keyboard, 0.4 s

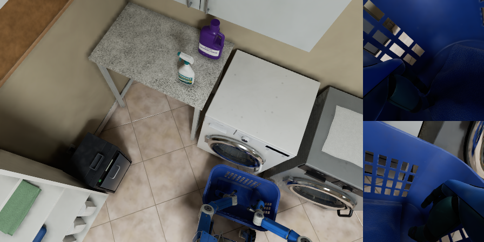R 616 2100 60, -16 97 20, 78 0 63, 30, tips 15 16 124, 15 78 125, 7 43 74. L 341 2257 138, 0 100 -3, 89 -1 -45, 0, tips 15 -33 125, 17 -53 126, 7 -43 74. Base. Camera 2282, 1 94 35, 100 -1 0

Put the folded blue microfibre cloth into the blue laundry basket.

R> x1 L> d2 r1 s1 thumb 1 -14 -5 index 2 14 -6 middle 0 0 -1
